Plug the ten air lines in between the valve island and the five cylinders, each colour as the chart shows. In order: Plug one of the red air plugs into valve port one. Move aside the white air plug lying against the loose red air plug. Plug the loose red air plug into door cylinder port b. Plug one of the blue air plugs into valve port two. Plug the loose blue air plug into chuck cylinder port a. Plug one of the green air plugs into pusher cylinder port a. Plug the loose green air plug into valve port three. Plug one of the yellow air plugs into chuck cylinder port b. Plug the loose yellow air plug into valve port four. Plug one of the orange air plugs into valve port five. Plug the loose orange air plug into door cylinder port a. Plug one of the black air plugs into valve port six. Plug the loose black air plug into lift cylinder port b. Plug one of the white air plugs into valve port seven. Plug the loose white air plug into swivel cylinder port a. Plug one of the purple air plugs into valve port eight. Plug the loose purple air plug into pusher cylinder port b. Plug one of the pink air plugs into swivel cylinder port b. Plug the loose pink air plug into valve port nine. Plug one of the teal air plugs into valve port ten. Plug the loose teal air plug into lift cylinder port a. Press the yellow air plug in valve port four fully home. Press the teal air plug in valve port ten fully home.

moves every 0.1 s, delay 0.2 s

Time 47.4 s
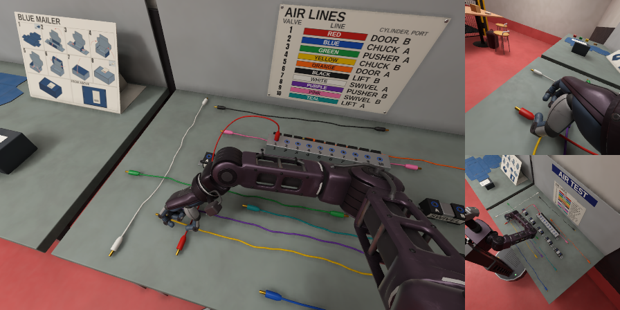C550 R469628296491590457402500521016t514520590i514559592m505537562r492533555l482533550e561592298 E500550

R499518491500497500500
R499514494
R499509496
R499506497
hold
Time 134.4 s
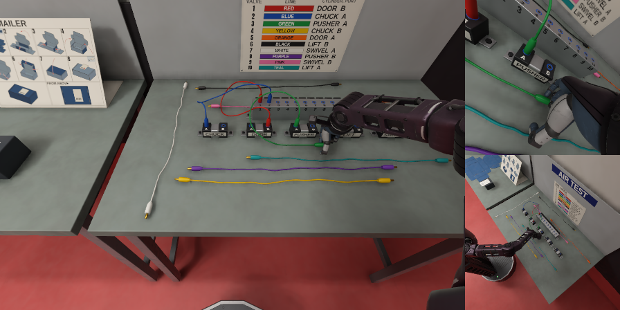C550 R569633363493597475526525593038t513505595i513573596m506537562r492534555l482532550e588554294 E500550

R498489496e505499496
R498490499t500503497i500494495
R497493501500499496500t501512495i501488495
R496496501501497491500i501489497
R494498502502495485500t501510498i501495500
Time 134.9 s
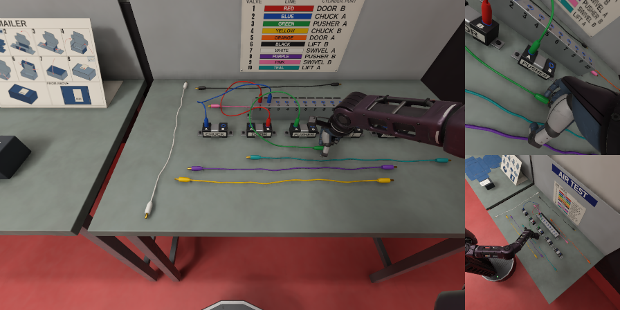C550 R568629360493597475526525593034t513507594i513569593m506537562r492534555l482532550e590553292 E500550

R492499503503494482500t500503499i500496500
R492499503503494481500t500501500i500497500e486502511
R492498503503493481500e486505511
R492499502502493481500t500502500e484502511
R492499502502493480500t500501499i500497499l500500499
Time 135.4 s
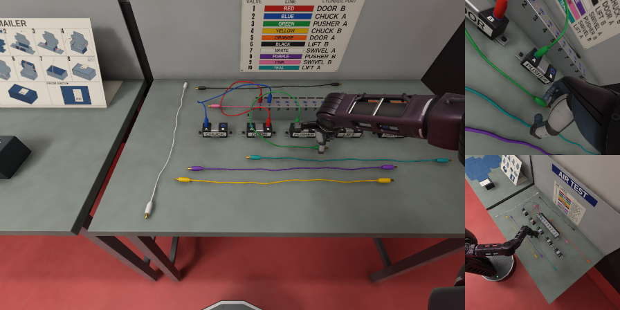C550 R566628361521596479523516596018t514518591i514559592m506537562r492534555l482532550e584552297 E500550

R492499502503494480500t500504499i501494498m500500498r500500498l500500498
R492499503503494480500t500501500i500501500m500499500r500500501l500501500
R493500502503494480500r500500501l500500501
R493500502503494481500r500500501
R494500501502495485500
